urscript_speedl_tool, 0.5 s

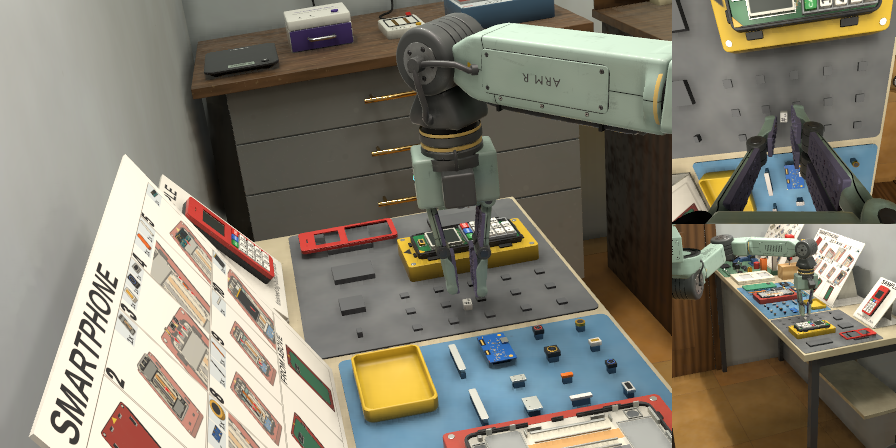R 77 457 878, 0 100 0, 100 0 -2, 16. Base. Camera 1259, -6 39 92, 99 14 0

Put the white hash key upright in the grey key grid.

speedl(in_tool([-0.001, -0.001, 0.011, 0.00, 0.00, 0.00]), a=5)
rq_move(222)
set_base([0.000, 0.000, 0.000])
